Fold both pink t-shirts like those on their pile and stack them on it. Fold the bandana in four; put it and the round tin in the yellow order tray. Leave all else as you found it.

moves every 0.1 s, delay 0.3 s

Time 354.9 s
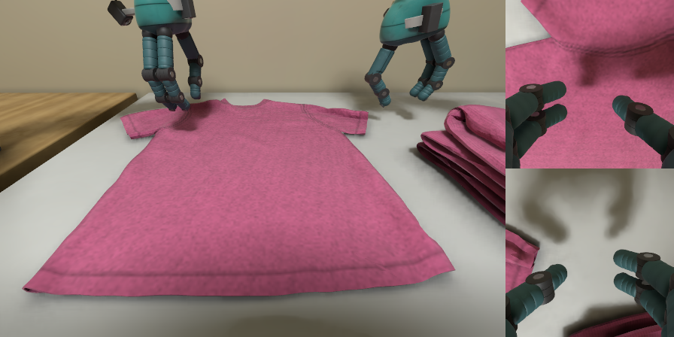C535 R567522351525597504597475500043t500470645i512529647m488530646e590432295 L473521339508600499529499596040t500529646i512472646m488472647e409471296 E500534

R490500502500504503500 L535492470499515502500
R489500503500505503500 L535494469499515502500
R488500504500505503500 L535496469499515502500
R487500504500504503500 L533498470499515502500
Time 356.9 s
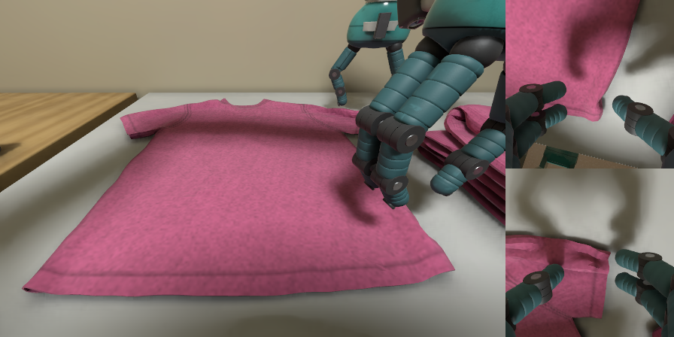C535 R551526356503600500594498467045t500468645i512530647m488530647e586438298 L533524285490599494598510515040t500529646i512472646m488472647e465468300 E500534

R500504500 L501509498500505500500
R499502500500501501500 L500505499
hold
R500500500
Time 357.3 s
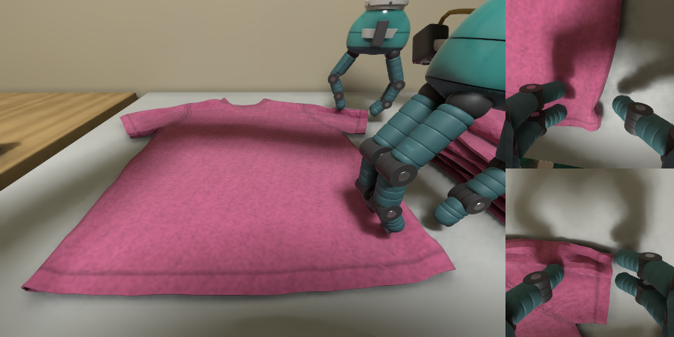C535 R551529356501600500593499464045t500468645i512530647m488530647e587439299 L534530284488599495599512503040t500529646i512472646m488472647e468471299 E500534

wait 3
L500501500
R500503499 L500502500
R500505498 L499504500500500499500
R499507497 L499505500501500498500
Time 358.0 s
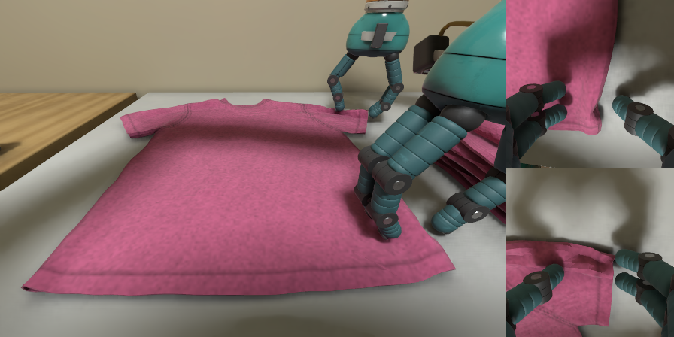C535 R551529356500600500593500463045t500468645i512530647m488530647e587440299 L534531283488599496599512501040t500529646i512472646m488472647e468471299 E500534

R499507498 L499504500502500497500
R499507498500499500500 L498505500
R500507497 L498504500501500499500
R500506497 L498503500
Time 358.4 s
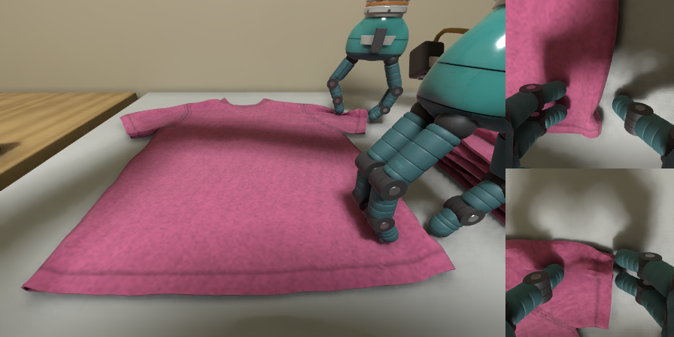C535 R551531355500600500593500463045t500468645i512530647m488530647e587440299 L534533283490599496599510501040t500529645i512472646m488472647e467472299 E500534

R501505498498500499500 L499502500500500500500t500501501
R501504498t500498501
Ri500501500 L499503500
hold
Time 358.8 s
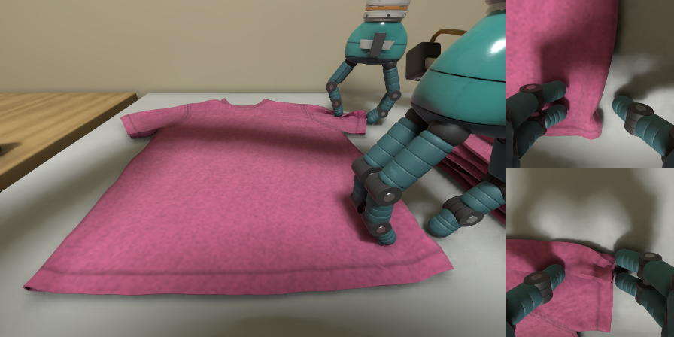C535 R550532355499600501593501464044t500469645i512530647m488530647e588441299 L534533283493600498600507501040t500529645i512472646m488472647e466473299 E500534

R501504499
Rt500498501 L499502500
R500503499
hold
Rt500498501
hold
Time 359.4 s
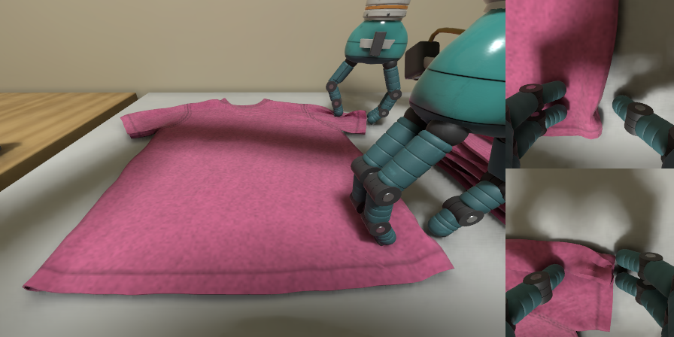C535 R550532354499600500593501464045t500469645i512531647m488530647e588441299 L534533283494600498600506501040t500529646i512472646m488472647e465473300 E500534

hold
Rt500504501i500495500m500495500 Lt500495500i500505500m500505500
Rt500505500 L499503500499500502500
R500504499t500505500i500495500m500495500 Lt500495500i500505500m500505500
R500504500t500506500i500495500m500495500 L498503500500500502500t500495500i500505500m500505500
R500504500t500505500i500495500m500495500 L497502500500500503500t500495500i500505500m500505500
R500504500t500505500i500495500m500495500 L497502500t500495500i500505500m500505500
R500504499t500505500i500495500m500495500 L497503501500500502500t500495500i500505500m500505500
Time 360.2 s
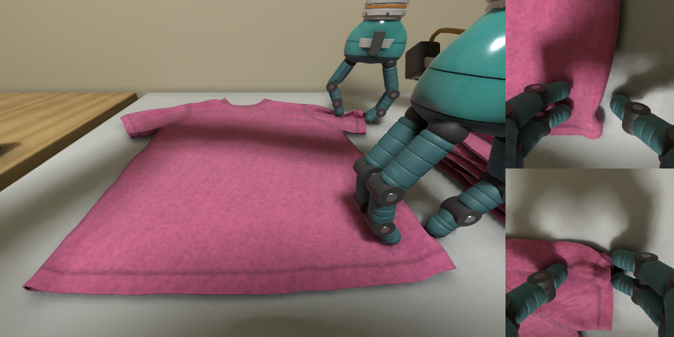C535 R550531354499600500593501464037t500472646i512526647m488526647e587441299 L534533283493600498600507501033t500526646i512476646m488476647e465473299 E500534

R500504499t500505500i500495500m500495500 L497503501500500502500t500495500i500505500m500505500
R500504500t500505500i500495500m500495500 L497503501500500503500t500495500i500505500m500505500
Rt500505500i500495500m500494500 Lt500496500i500505500m500505500
R501504500t500504500i500495500m500494500 L498503500500500502500t500496500i500505500m500505500
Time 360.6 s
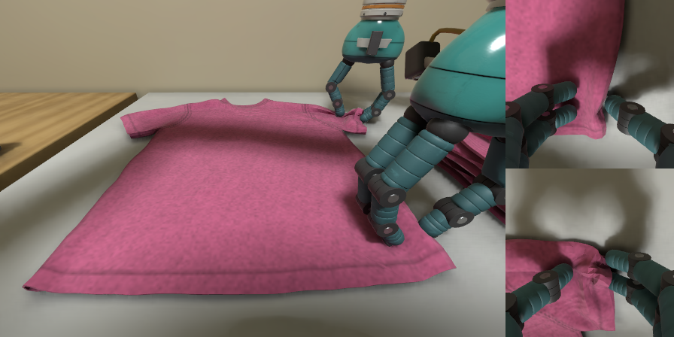C535 R549531355499600500593501464027t500477645i512521647m488521647e587441299 L533533283491600498600509501023t500521645i512481646m488482647e466472299 E500534

R500504500t500504500i500495500m500494500 L497502500500500502500t500496500i500505500m500505500
Rt500504501i500495500m500494500 L497502500500500503500t500496501i500505500m500506500
R500504500i500495500m500494500 L498503500t500496501i500505500m500506500
Rt500504501i500495500m500494500 L498503500499500502500t500496501i500505500m500506500
